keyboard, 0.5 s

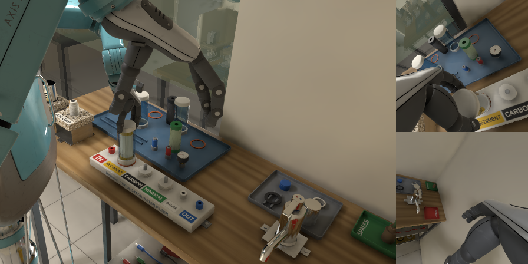R -20 227 404, 0 100 0, 100 0 3, 96, tips 15 -12 123, 21 106 124, 4 106 125. L -158 613 957, -14 93 -34, -34 -37 -86, 57, tips 15 -10 125, 24 -82 125, 6 -82 126. Base. Camera 771, 5 53 84, 99 -10 0

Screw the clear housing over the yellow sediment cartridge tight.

L> a1 s1 e61 x19 thumb 3 -33 -9 index -2 18 -3 middle 0 18 -4
